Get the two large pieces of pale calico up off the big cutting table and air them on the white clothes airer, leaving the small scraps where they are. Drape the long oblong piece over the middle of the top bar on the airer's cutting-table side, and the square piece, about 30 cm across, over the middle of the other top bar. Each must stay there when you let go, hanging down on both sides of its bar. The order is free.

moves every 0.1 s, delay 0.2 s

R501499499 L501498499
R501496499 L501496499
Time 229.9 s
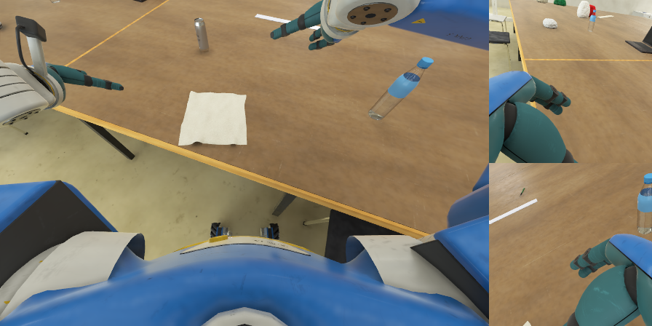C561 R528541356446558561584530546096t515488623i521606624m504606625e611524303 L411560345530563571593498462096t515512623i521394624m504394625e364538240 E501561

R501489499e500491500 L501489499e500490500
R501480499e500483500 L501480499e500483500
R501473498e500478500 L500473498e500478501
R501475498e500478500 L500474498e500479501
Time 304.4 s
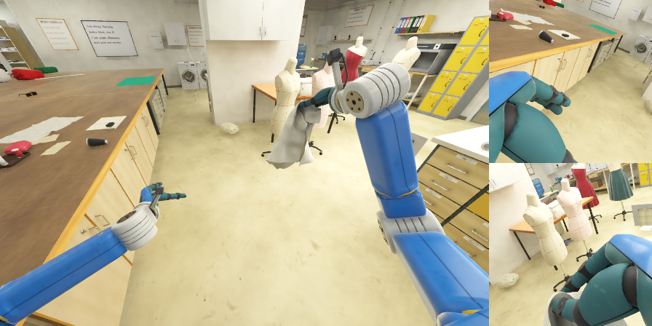C536 R546533380441548565574500567000t517541624i517555625m506545563e592580300 L432604358537550578590500457096t515512623i521394624m504394625e376592251 E500536

B544498525
B540498523
B535498521
B531498519
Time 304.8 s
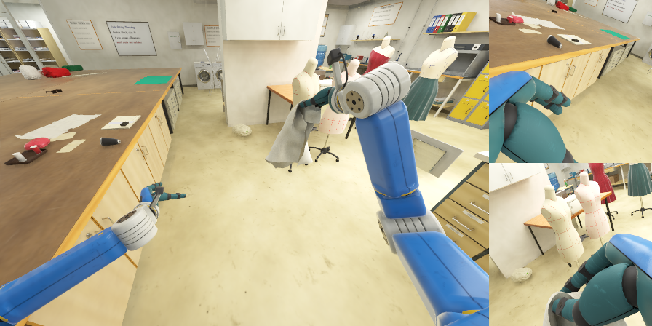C536 R546533380441548565574500567000t517541624i517555625m506545563e592580301 L432604358537550578590500457096t515512623i521394624m504394625e376592252 E500536

B526498515
B522498512
B517499510
B512499507
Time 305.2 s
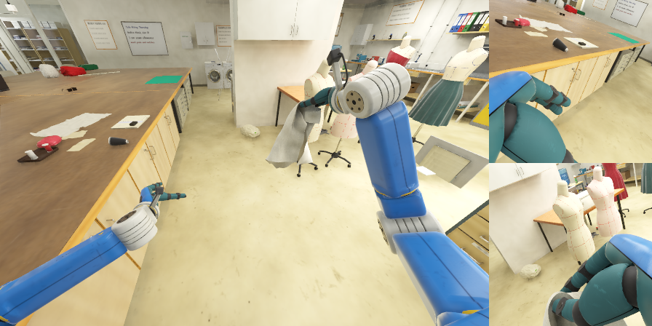C536 R546533380441548565574500567000t517541624i517555625m506545563e592580303 L432604358538550578590500457096t515512623i521394624m504394625e377592252 E500536

B507500504
hold
B503500501
B508500501
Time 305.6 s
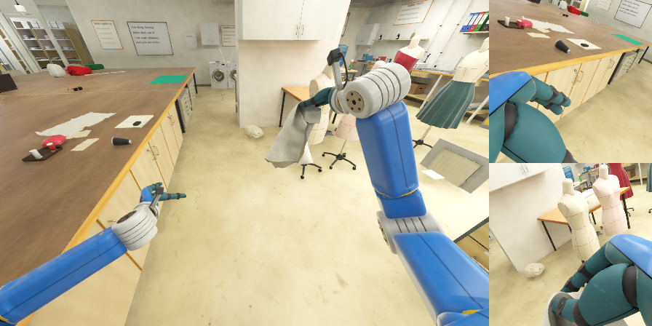C536 R546533380441548565574500567000t517541624i517555625m506545563e592580304 L432604358537550578590500457096t515512623i521394624m504394625e376592253 E500536

B515500502
B520500503
B526499504
B531500505
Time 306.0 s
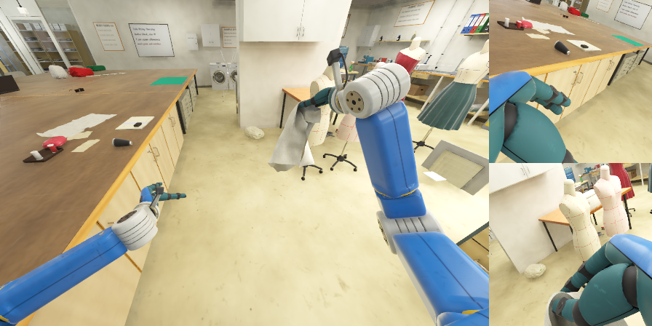C536 R546533380441548565574500567000t517541624i517555625m506545563e592580304 L432603358537550578590500457096t515512623i521394624m504394625e376592253 E500536

B537500506
B542500507
B547500508
B551500509
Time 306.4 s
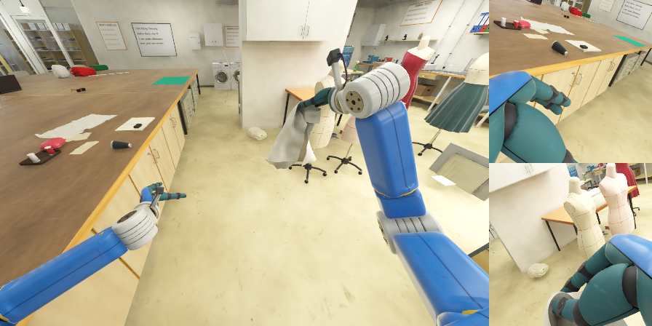C536 R546533380441548565574500567000t517541624i517555625m506545563e592580303 L432603358537550578590500457096t515512623i521394624m504394625e376592252 E500536

B556500509
B560500510
B563500511
B566500511
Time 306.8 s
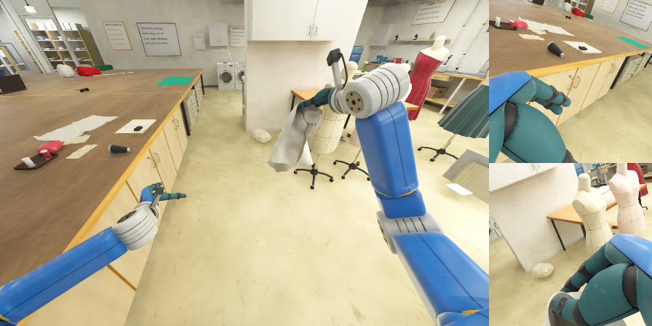C536 R546533380441548565574500567000t517541624i517555625m506545563e592580302 L432604358537550578590500457096t515512623i521394624m504394625e377592251 E500536

B569500511
B572500512
B573500512
B576501513
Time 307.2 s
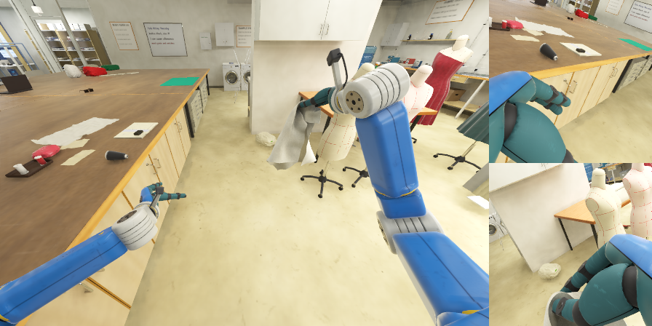C536 R546533380441548565574500567000t517541624i517555625m506545563e592580301 L432604358537550578590500457096t515512623i521394624m504394625e376592251 E500536

B577501513
B578500513
B578500513
B578500513
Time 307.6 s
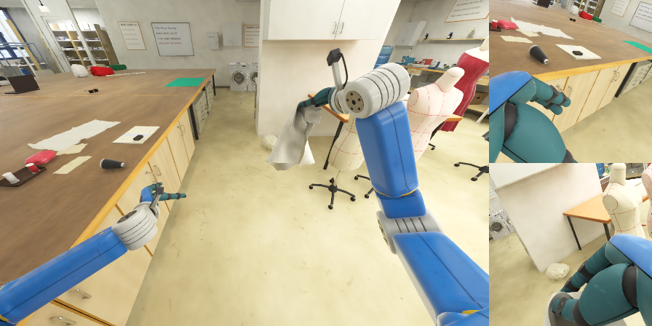C536 R546533380441548565574500567000t517541624i517555625m506545563e592580300 L432604358537550578590500457096t515512623i521394624m504394625e376592250 E500536

B578500513
B577500513
B575501512
B575501512
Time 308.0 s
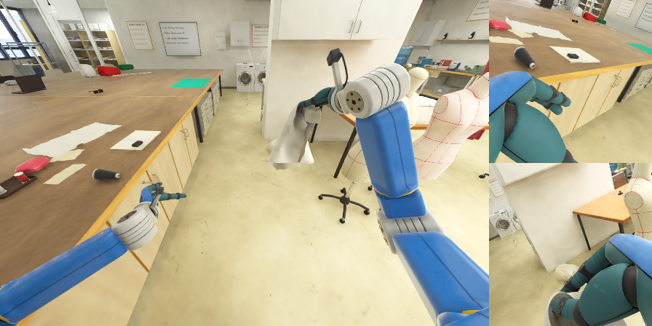C536 R546533380441548565574500567000t517541624i517555625m506545563e592580300 L432604358537550578590500457096t515512623i521394624m504394625e376592250 E500536

B572500512
B569500512
B567500511
B563500510
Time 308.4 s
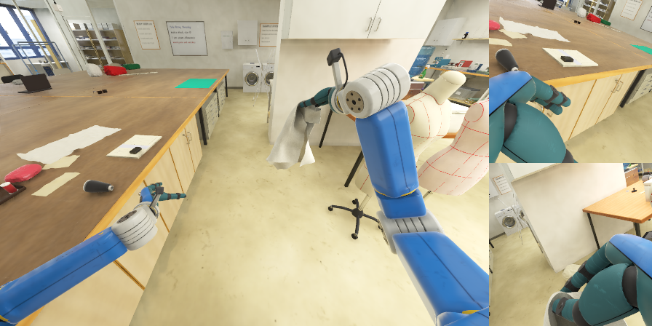C536 R546533380441548565574500567000t517541624i517555625m506545563e592580300 L432604358537550578590500457096t515512623i521394624m504394625e377592250 E500536

B560500510
B555500509
B551500509
B547500508
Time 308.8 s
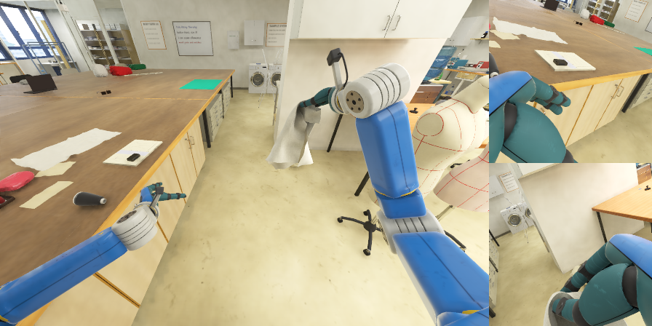C536 R546533380441548565574500567000t517541624i517555625m506545563e592580301 L432604358537550578590500457096t515512623i521394624m504394625e376592250 E500536

B542500507
B537500506
B531500505
B526500504
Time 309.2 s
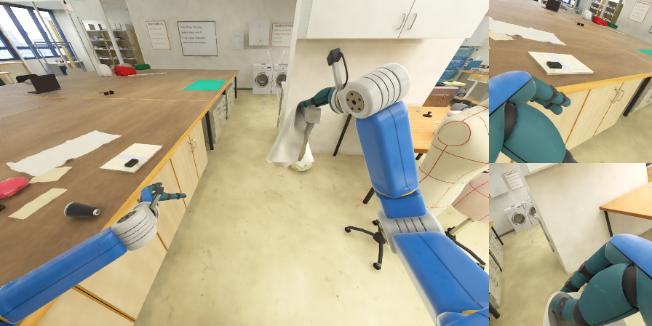C536 R546533380441548565574500567000t517541624i517555625m506545563e592580302 L432604358537550578590500457096t515512623i521394624m504394625e377592251 E500536

B521500504
B515500503
B509500501
hold
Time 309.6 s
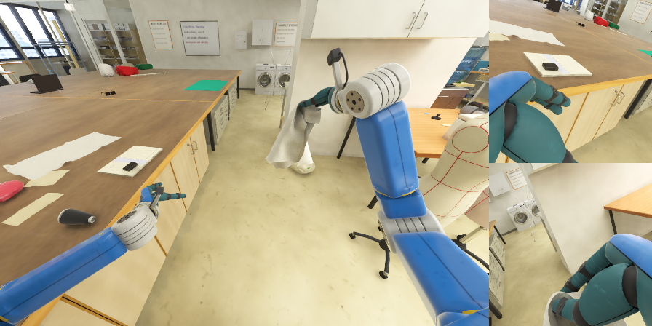C536 R546533380441548565574500567000t517541624i517555625m506545563e592580303 L432604357537550578590500457096t515512623i521394624m504394625e377592252 E500536

hold
hold
hold
hold
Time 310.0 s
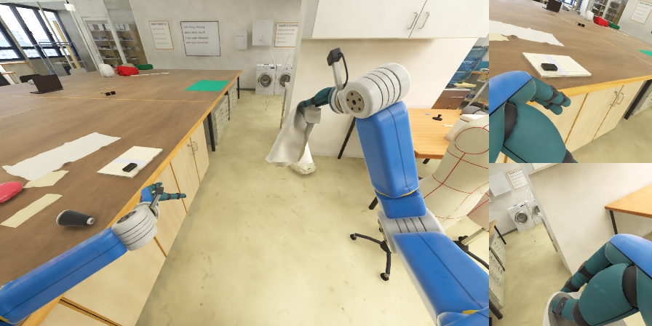C536 R546533380441548565574500567000t517541624i517555625m506545563e592580305 L432604358537550578590500457096t515512623i521394624m504394625e376592253 E500536

E503499
E521498
E551496
E587494
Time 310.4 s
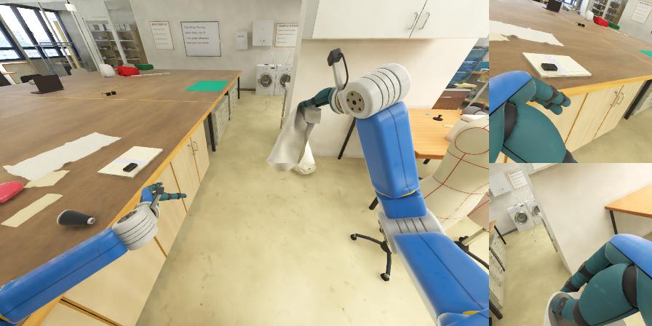C536 R547533380441548565574500567000t517541624i517555625m506545563e592580304 L432604358538550578590500456096t515512623i521394624m504394625e377592254 E500536

E617491
E636490
E640490
E629491
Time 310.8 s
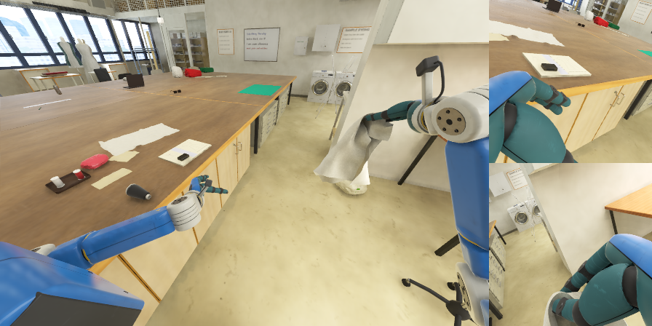C535 R595534354467548581593500537000t517541624i517555625m506545563e612581268 L480604373562550560569500428096t515512623i521394624m504394625e392592295 E521534

E604493
E568495
hold
hold
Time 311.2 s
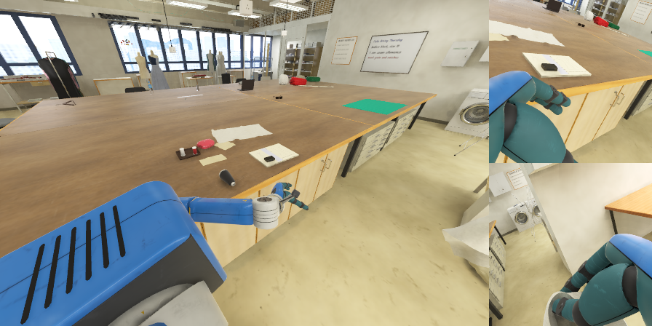C532 R644534290512548587599500486000t517541624i517555625m506545563e616581206 L554605364584550521524500403096t515512623i521394624m504394625e438593340 E550532

hold
hold
hold
hold
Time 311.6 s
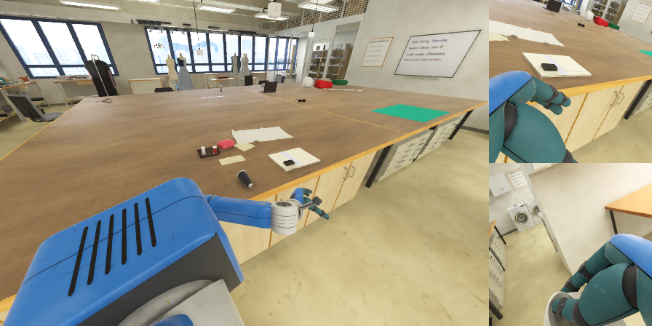C532 R648534278519548585598500478000t517541624i517555625m506545563e613581197 L565605359585550514516500401096t515512623i521394624m504394625e447593344 E555532

hold
hold
hold
hold
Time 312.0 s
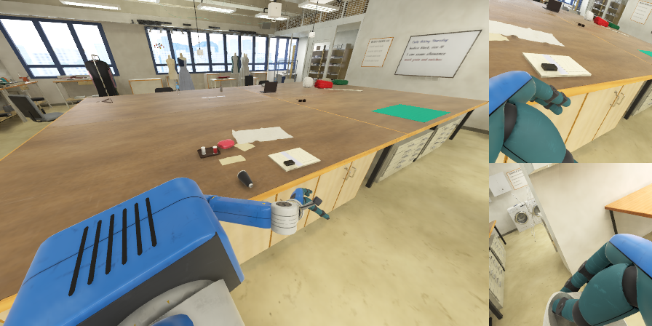C532 R648534278519548585598500478000t517541624i517555625m506545563e613581197 L565605359585550514516500401096t515512623i521394624m504394625e448593344 E555532

hold
hold
hold
hold
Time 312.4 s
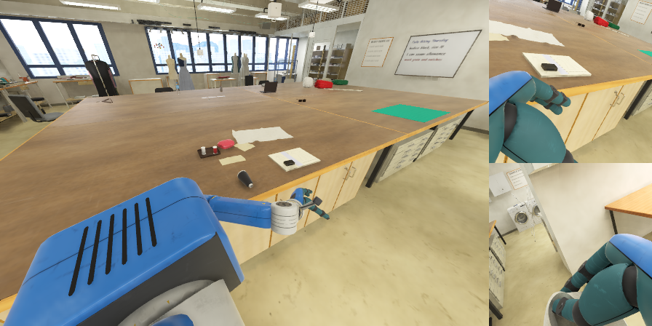C532 R648534278519548585598500478000t517541624i517555625m506545563e613581197 L565605359585550514516500401096t515512623i521394624m504394625e448593344 E555532

B501500500
B503500500
B507500501
B510500501
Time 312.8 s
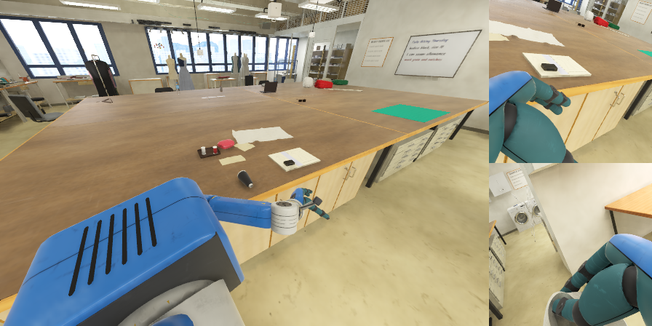C532 R648534278519548585598500478000t517541624i517555625m506545563e613581197 L565605359585550514516500401096t515512623i521394624m504394625e448593344 E555532

B514500501
B518500502
B523499502
B526499502
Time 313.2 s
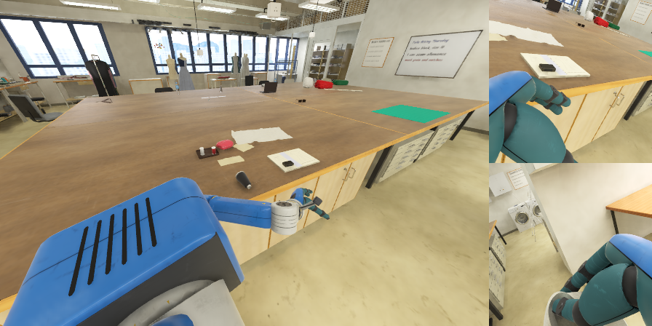C532 R649534278519548585598500478000t517541624i517555625m506545563e613581197 L565605359585550514516500401096t515512623i521394624m504394625e447593344 E555532

B530500503
B533500503
B537499504
B540499504
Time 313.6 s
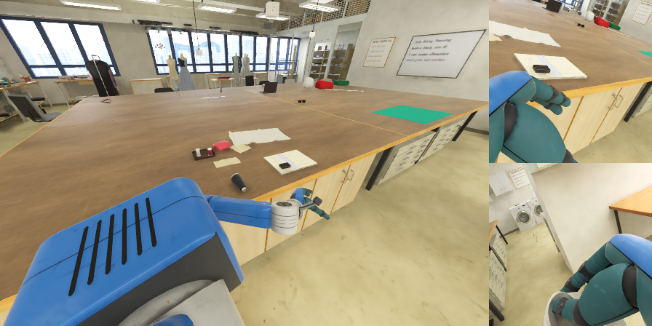C532 R649534278519548586598500478000t517541624i517555625m506545563e612582196 L565605359585550514516500401096t515512623i521394624m504394625e446593344 E555532

B544500504
B547500504
B550499505
B553499505
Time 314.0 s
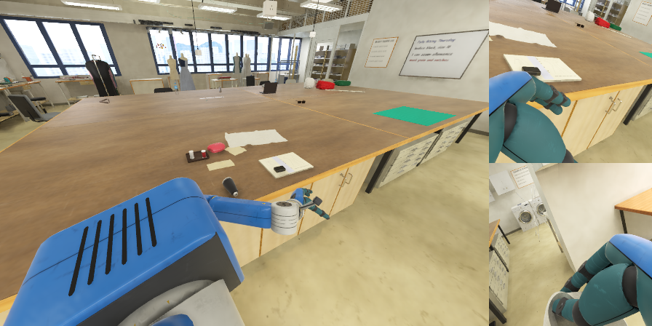C532 R649534278519548585598500478000t517541624i517555625m506545563e611582196 L565605359585550514516500401096t515512623i521394624m504394625e446593343 E555532

B556499505
B559500506
B562499506
B565499506
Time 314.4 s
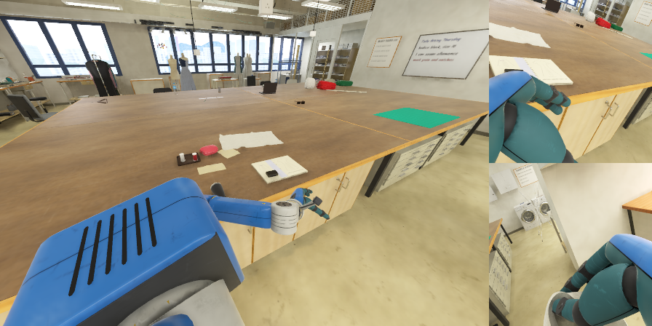C532 R649534278519548585598500478000t517541624i517555625m506545563e611581195 L565605359585550514516500401096t515512623i521394624m504394625e446593343 E555532

B566499506
B569500506
B571499507
B571499507
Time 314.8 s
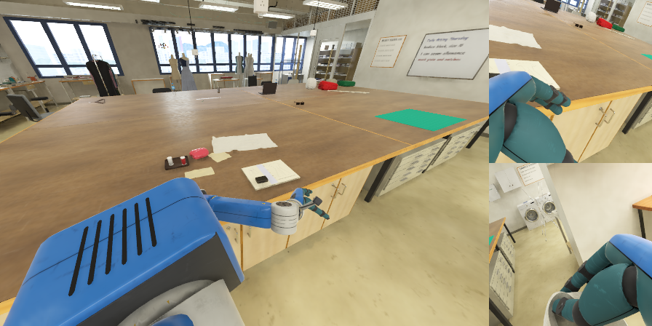C532 R649534278519548585598500478000t517541624i517555625m506545563e610581195 L565605359585550514516500401096t515512623i521394624m504394625e445593342 E555532

B574499507
B576500507
B577499507
B578499507
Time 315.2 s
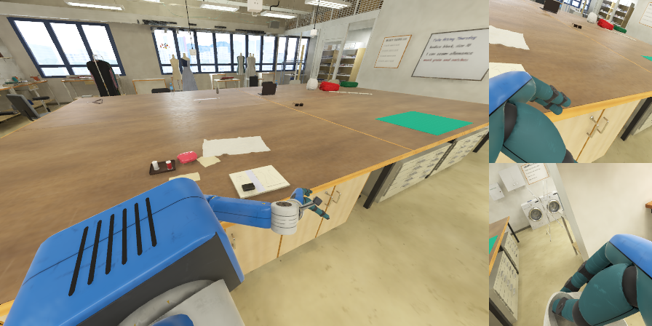C532 R649534278519548585598500478000t517541624i517555625m506545563e610581195 L565605359585550514516500401096t515512623i521394624m504394625e445593342 E555532

B578499508
B579500508
B581499508
B580499507
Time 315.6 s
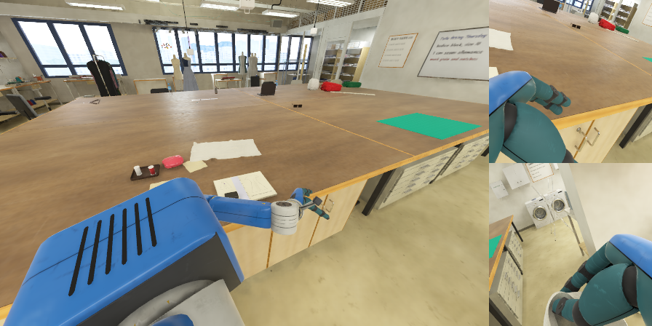C532 R648534278519548585598500478000t517541624i517555625m506545563e610581194 L565605359585550514516500401096t515512623i521394624m504394625e444593342 E555532

B581499507
B580500508
B580499508
B580499507
